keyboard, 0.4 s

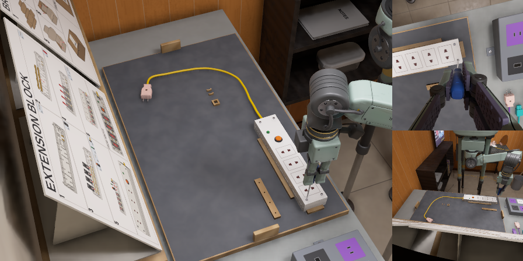R 227 971 702, 2 100 1, 14 1 -99, 14. Base. Camera 1124, -2 76 65, 100 2 0

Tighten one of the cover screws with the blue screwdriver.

> r5 q31 x8
